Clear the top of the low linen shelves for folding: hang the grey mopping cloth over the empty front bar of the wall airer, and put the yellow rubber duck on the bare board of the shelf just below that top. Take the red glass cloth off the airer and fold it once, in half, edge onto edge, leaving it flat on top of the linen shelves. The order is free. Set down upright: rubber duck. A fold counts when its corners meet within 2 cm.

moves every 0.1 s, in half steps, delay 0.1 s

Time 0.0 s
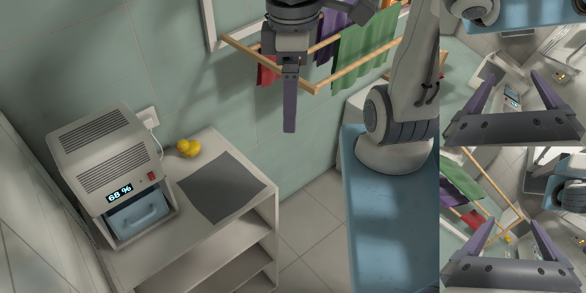C544 R569568435500600500483500401080e572522364 L520586354500600500483500401080e551523288

hold
R482508499504496499500
R452522495511488494500
R418538492521478493500
R392550489528470491500
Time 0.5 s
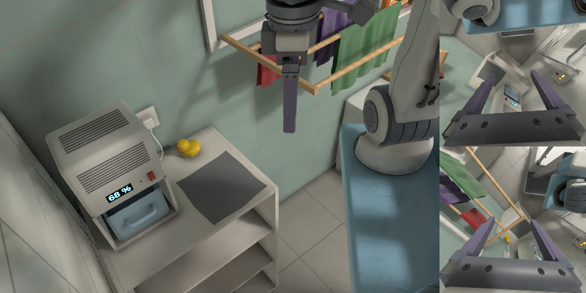C544 R565570435502600503486503401080e572522363 L520586354500600500483500401080e551523288

R377556491532466496500
R370558490534464500500
R364560490531464505500
R361560487530464510500
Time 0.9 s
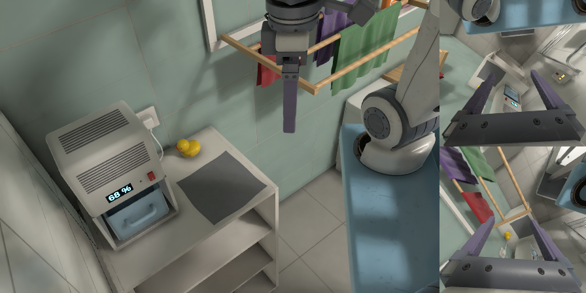C544 R546579434503598521505521402080e577523356 L520586354500600500483500401080e551523288

R361560487527466513500
R360562485524470515500
R364568487520474514500
R367574490516478515500
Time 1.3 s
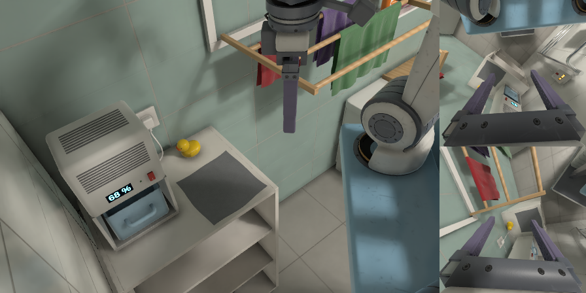C544 R524589432492593535520536409080e582523358 L520586354500600500483500401080e551523288

R373584495511484517500
R378592501507488516500
R388602508504492516500
R395608512500496514500
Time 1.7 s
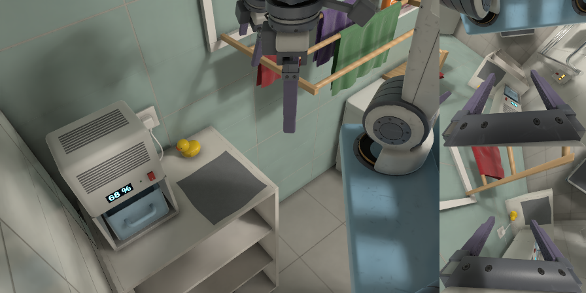C544 R504602431482590540525543414080e575522366 L520586354500600500483500401080e551523288

R407616518496500516500
R417622522493504518500
R424628526490508518500
R431630530489510520500
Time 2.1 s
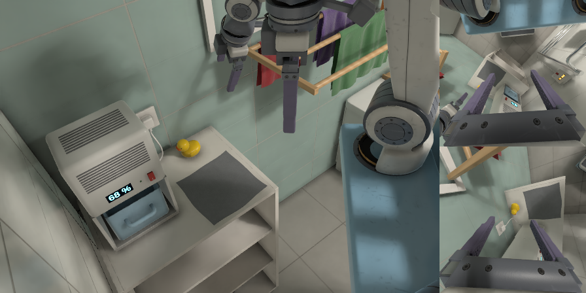C544 R488620434474589538522544413080e559523376 L520586354500600500483500401080e551523288

R434632533485512521500
R435632532483512523500
R437632533480512526500
R434630533479514527500
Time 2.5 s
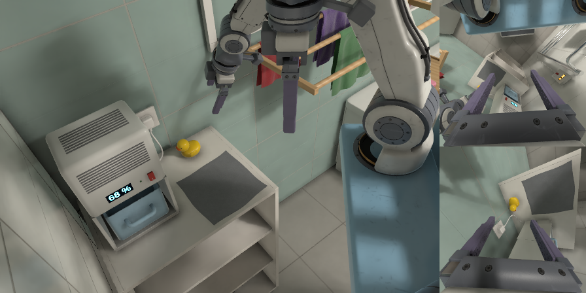C544 R477641438467588533512539409080e542530388 L520586354500600500483500401080e551523288

R435630534476514530500
R435630534473516533500
R434630533473516536500
R434628533472516537500
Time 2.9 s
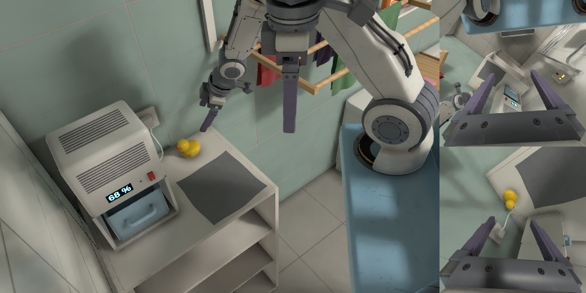C544 R467662443455586524499527404080e528543402 L520586354500600500483500401080e551523288

R434626533471516538500
R437622533472514540500
R445608530475512537500
R456588524479510533500
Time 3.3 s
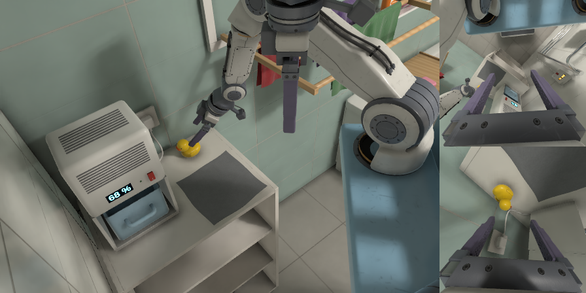C544 R456682447439578516488510401080e518563415 L520586354500600500483500401080e551523288

R470560519486506523500
hold
R494514506497502506500
R499504504
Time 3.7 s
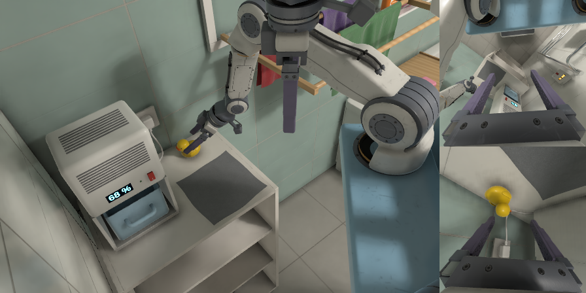C544 R451691450431571512484501401080e515578423 L520586354500600500483500401080e551523288

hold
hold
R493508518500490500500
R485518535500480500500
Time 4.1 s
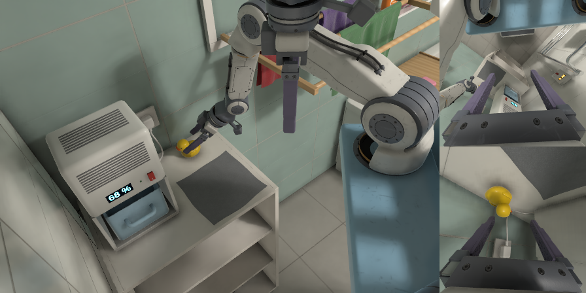C544 R451692450430571512483500401080e515579423 L520586354500600500483500401080e551523288

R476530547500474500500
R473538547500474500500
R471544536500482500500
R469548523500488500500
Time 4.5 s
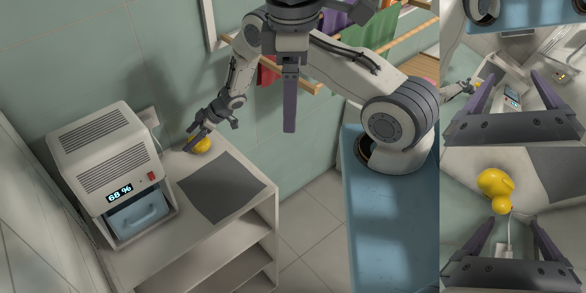C544 R447696457429570502497500400080e517586428 L520586354500600500483500401080e551523288

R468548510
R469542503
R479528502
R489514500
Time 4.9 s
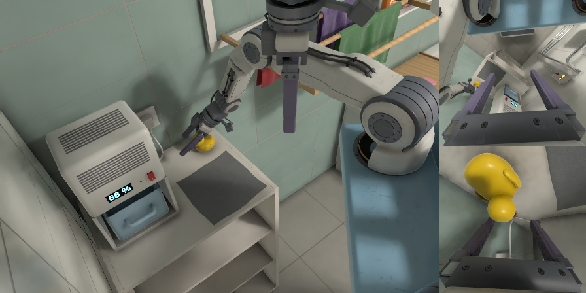C544 R442704459429571499501500400080e516597429 L520586354500600500483500401080e551523288

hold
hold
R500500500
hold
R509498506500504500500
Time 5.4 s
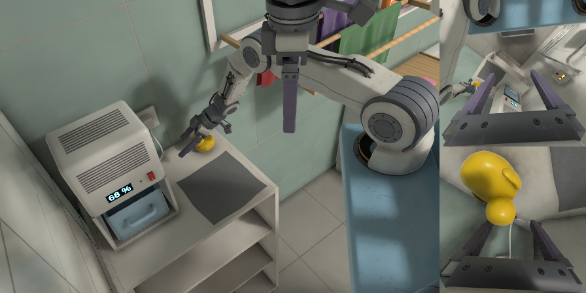C544 R441705459429571500500500400080e515600428 L520586354500600500483500401080e551523288

R526494514500512500500
R543492522500520500500
R554494525500524500500
R557498525500524500500
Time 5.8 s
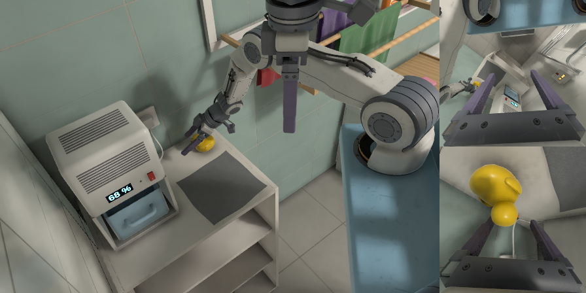C544 R445704461429570504494500400080e516598429 L520586354500600500483500401080e551523288

R557502519500524500500
R547504515501520499500
hold
R514502503
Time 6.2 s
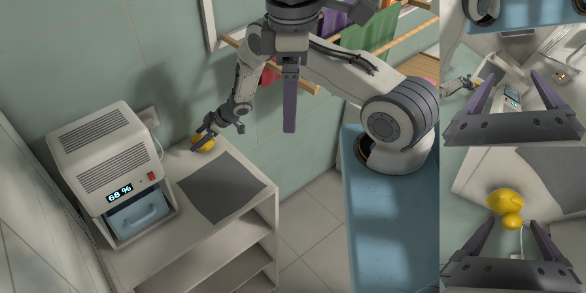C544 R453704464430571513481500402080e519594431 L520586354500600500483500401080e551523288

hold
hold
hold
R500500500500500500497
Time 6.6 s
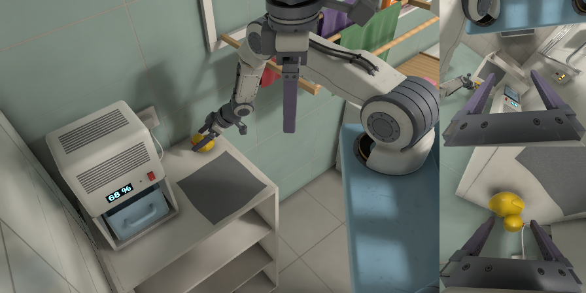C544 R454705464431571515480501402080e519593431 L520586354500600500483500401080e551523288

hold
R500500500500500500497
hold
R500500500500500500497
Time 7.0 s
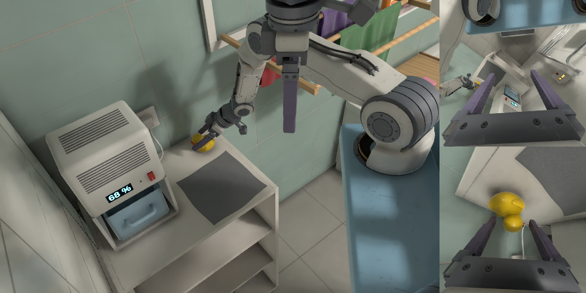C544 R454705464431571515480501402075e519593431 L520586354500600500483500401080e551523288

hold
R500500500500500500497
hold
R500500500500500500497
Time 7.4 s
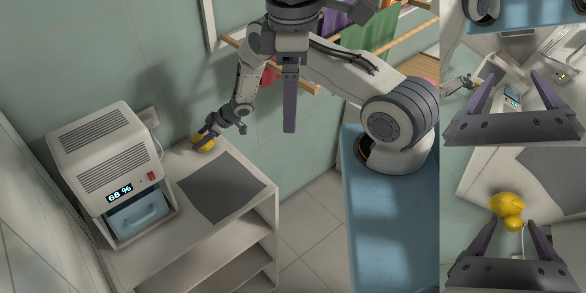C544 R454705465431571515480501402069e519593431 L520586354500600500483500401080e551523288

hold
R500500500500500500497
hold
R500498500500500500497
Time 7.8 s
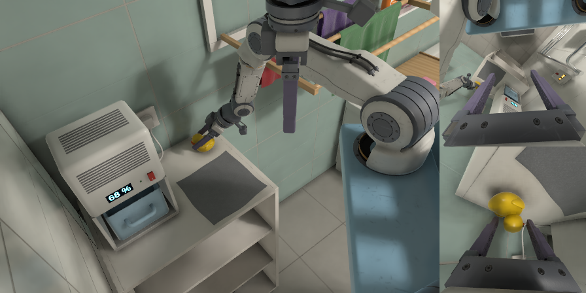C544 R454705465431571515480501402063e519593431 L520586354500600500483500401080e551523288

hold
R500498500500500500497
hold
R500500500500500500497
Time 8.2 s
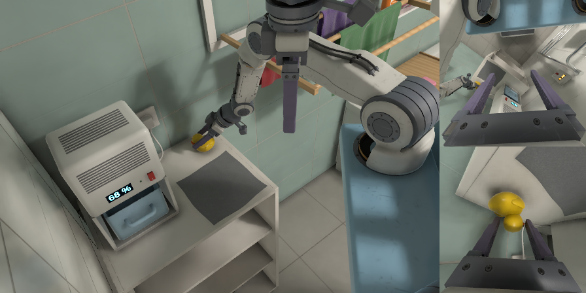C544 R454705465431571515480501402057e519593431 L520586354500600500483500401080e551523288

hold
R500500500500500500497
hold
R500500500500500500497
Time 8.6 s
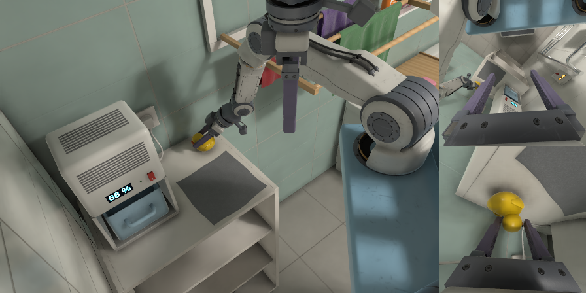C544 R454705465431571515480501402051e519593431 L520586354500600500483500401080e551523288

hold
R500500500500500500497
hold
R500496497500500500497 L497496497
R503474486 L484480487
R508450472499502501500 L467458476
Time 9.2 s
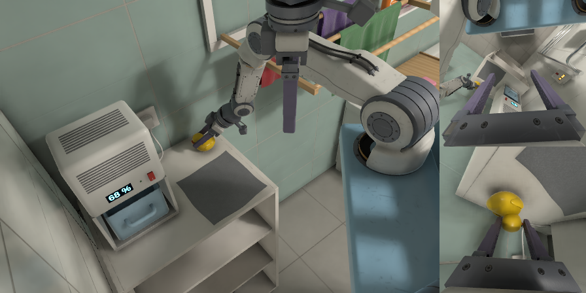C544 R455704464431571515480501402047e519593431 L520586354500600500483500401080e551523288

R518438445499506501500 L452440466
R529446419500512500500 L443430458
R539464395500518500500 L437426455
R549480379500522500500 L436424454
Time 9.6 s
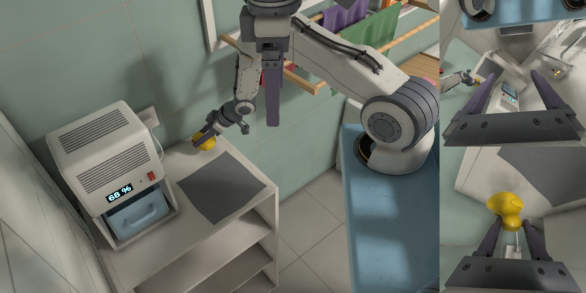C544 R457696455431570517476500403047e518583428 L512577349500600500483500401080e550523287

R554490371500524500500 L437422455
R557494368500524500500 L437422455
R557494368501524499500 L437424455
R557496368500526497500 L439426457
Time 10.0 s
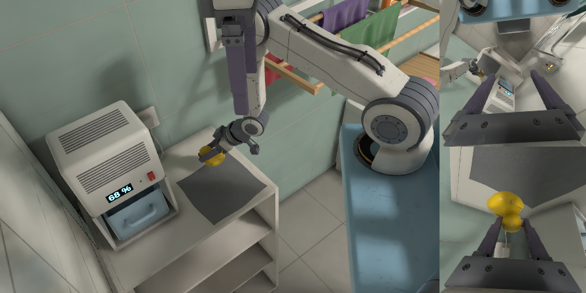C544 R465694434434570526464499407047e512576418 L502564342500600500483500401080e548523288

R557496368500526497500 L447436462
R557496368500526500500 L457450469
R558496367500526500500 L474468480
R557498368500524500500
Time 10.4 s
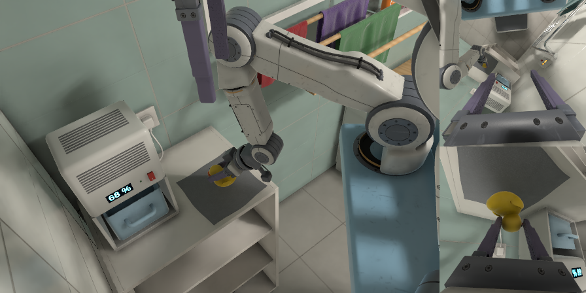C544 R474693413439571535451500413047e501576399 L494554336500600500483500401080e542524291

R557502368500524500500 L496494496
R556512369501524501500
R551536377501524501500
R547564389501520499500
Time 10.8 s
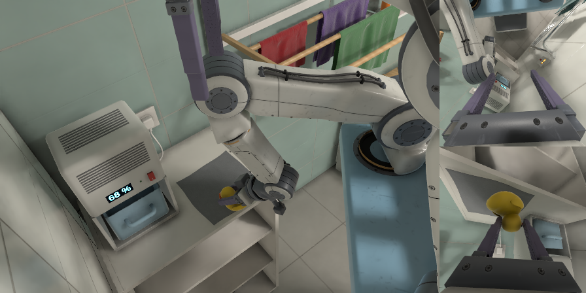C544 R483694392444571543439500421047e493579367 L493553335500600500483500401080e540525292

R536596415500516500500
R525620443500510500500
R514636469500506500500
R508644486
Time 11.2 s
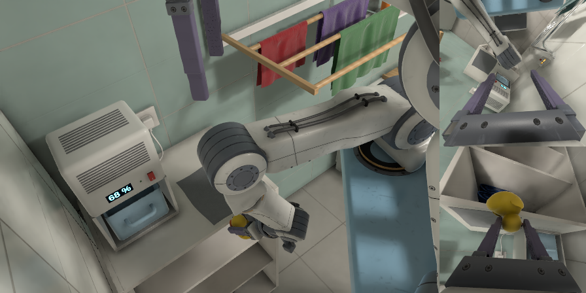C544 R489709378448571548433500426047e495594338 L493553335500600500483500401080e540525292

R503646494
R503648497
R501648499
R500646503
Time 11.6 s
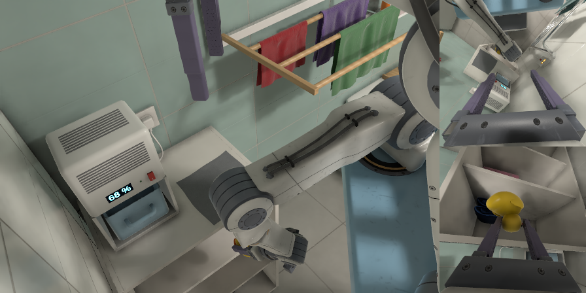C544 R489733377448570548432500427047e497617335 L493553335500600500483500401080e540525292

R489640517
R478628534
R461602557
R447574577
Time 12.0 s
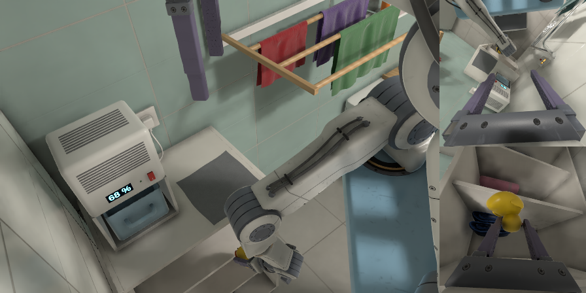C544 R487755380448570548432500427047e501638341 L493553335500600500483500401080e540525292

R436544591
R431524598
R433512597
R437512590
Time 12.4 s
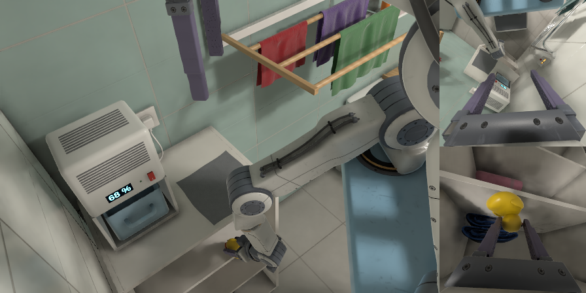C544 R477763394448571548432500427047e500645361 L493553335500600500483500401080e540525292

R454522567
R472534543
R489530520
hold
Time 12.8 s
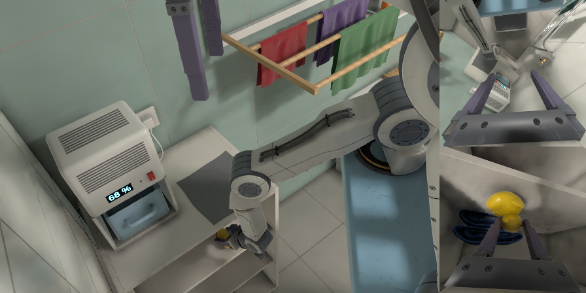C544 R470767405448571548432500427047e501648374 L493553335500600500483500401080e540525292

hold
hold
hold
R500502500500500500523
hold
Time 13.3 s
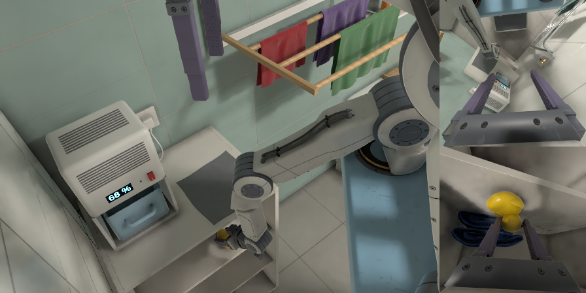C544 R470768406448571548432500426047e503650375 L493553335500600500483500401080e540525292

hold
hold
R503496497
R515484482
R532468462
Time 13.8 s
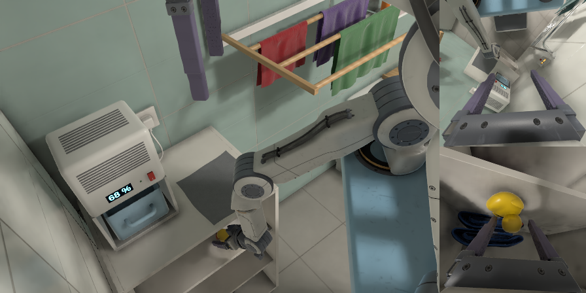C544 R470768406448571548432500427070e503650375 L493553335500600500483500401080e540525292

R549454439
R560446422
R566440408500502500500
R569436402497504500500
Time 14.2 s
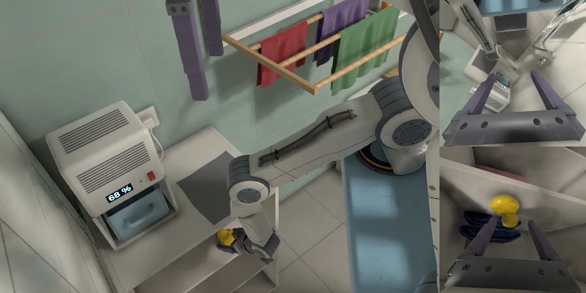C544 R476762397448571548432500426070e499645367 L493553335500600500483500401080e540525292

R563432410493512499500
R555430427486518497500
R542432452477526495500
R534436469470530490500
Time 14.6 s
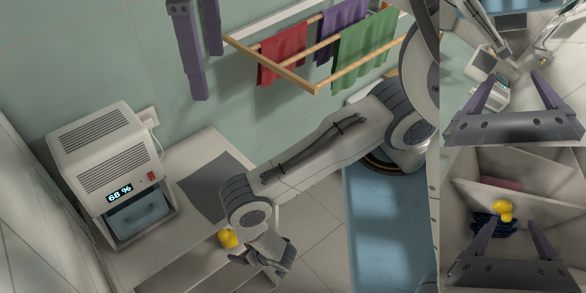C544 R486752383451573548429498430070e498635346 L493553335500600500483500401080e540525292

R525440480467534490500
R520442489466536492500
R516442496467538493500
R511442500469538495500
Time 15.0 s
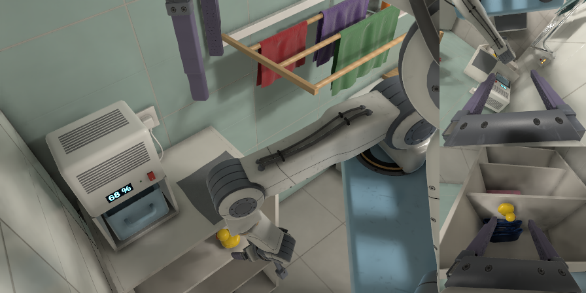C544 R491742378462582542417491444070e494619345 L493553335500600500483500401080e540525292

R510442501469540495500
R510442501470540496500
R509442503470542496500
R509440503472542497500
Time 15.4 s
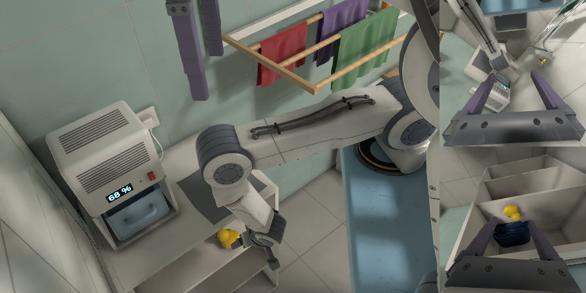C544 R493732378473590534407485466070e491604353 L493553335500600500483500401080e540525292

R509438503472542497500
R510436504472542497500
R510434504473544496500
R510432504473544496500
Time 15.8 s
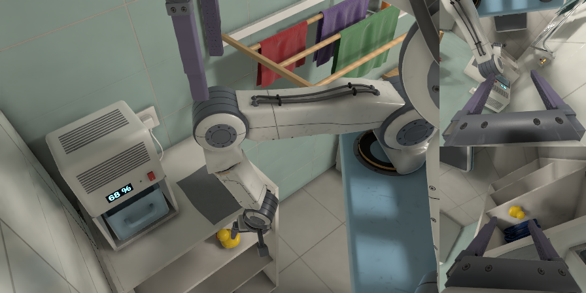C544 R494723379481595525402483491070e491590362 L493553335500600500483500401080e540525292

R510428504476544496500
R507426507476544496500
R504428513479546496500
R500432520479546496500
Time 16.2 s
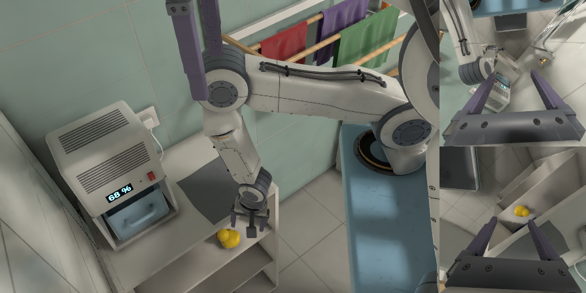C544 R496711379488598515403485518070e494576370 L493553335500600500483500401080e540525292

R495442531483548497500
R489454543484548499500
R483470554486548497500
R479484561487548496500
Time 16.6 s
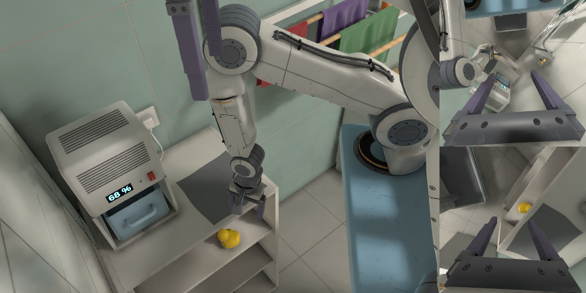C544 R495701384492599507411490544070e500565379 L493553335500600500483500401080e540525292

R475498568490550493500
R474508569491550492500
R474514567494546492500
R476514561496538493500
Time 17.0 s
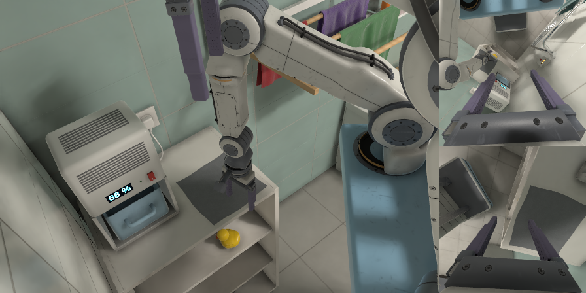C544 R491700394496600501426496567070e503564390 L493553335500600500483500401080e540525292

R485510544499526496500
R492506526500514497500
hold
hold
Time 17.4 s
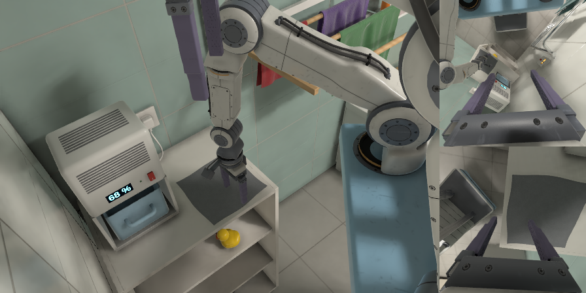C544 R488702402500600500438500579070e504566396 L493553335500600500483500401080e540525292

hold
hold
R501514501500500500465
R503530503
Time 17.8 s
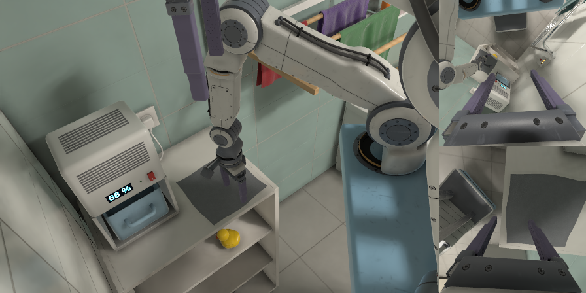C544 R488702402500600500439500579070e504567396 L493553335500600500483500401080e540525292

R504544504
R503548506500498500500
R504548507
R504546507
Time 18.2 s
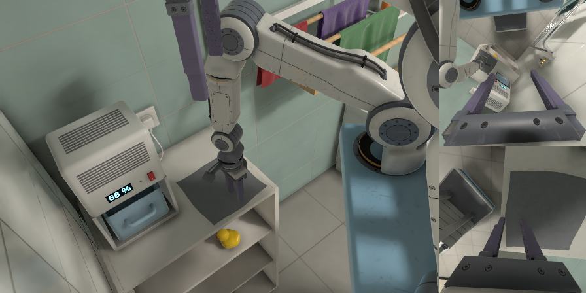C544 R489708403500600500439500579035e502572398 L493553335500600500483500401080e540525292

R503544506
R504542504
R503530503
hold
